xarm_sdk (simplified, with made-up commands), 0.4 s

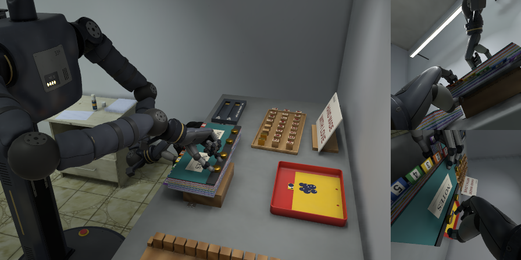R 616 10 897, 70 -11 -71, 15 99 0, 25, tips 15 19 124, 15 74 126, 7 43 74, -10 41 64, -22 40 59. L 501 117 848, 98 3 -19, -19 0 -98, 35, tips 15 -23 124, 23 -73 125, 6 -72 124, -11 -43 56, -22 -42 51. Base. Camera 854 -806 1433, -30 84 -45, 94 33 -2
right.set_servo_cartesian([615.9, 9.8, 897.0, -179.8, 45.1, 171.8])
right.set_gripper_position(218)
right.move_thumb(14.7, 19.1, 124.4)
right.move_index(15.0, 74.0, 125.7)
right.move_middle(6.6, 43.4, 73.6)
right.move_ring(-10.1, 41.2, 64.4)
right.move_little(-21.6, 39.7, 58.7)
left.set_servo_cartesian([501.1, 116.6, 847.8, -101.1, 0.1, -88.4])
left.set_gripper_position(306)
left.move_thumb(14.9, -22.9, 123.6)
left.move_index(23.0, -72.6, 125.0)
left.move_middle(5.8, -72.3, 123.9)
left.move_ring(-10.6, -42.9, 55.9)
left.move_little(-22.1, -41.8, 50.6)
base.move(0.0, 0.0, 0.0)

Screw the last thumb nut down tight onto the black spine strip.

right.set_servo_cartesian([615.6, 11.1, 898.4, -179.6, 45.2, 175.8])
right.set_gripper_position(200)
right.move_thumb(14.8, 19.9, 124.5)
right.move_index(15.1, 73.3, 125.7)
right.move_middle(6.6, 43.3, 73.9)
right.move_ring(-10.1, 40.2, 65.7)
right.move_little(-21.0, 39.2, 59.5)
left.set_servo_cartesian([502.2, 116.8, 847.7, -101.6, -0.1, -88.5])
left.set_gripper_position(173)
left.move_thumb(22.2, -73.3, 96.7)
left.move_index(20.8, -47.6, 117.0)
left.move_middle(5.4, -49.9, 115.6)
left.move_ring(-10.7, -42.9, 55.7)
left.move_little(-21.3, -40.9, 51.2)
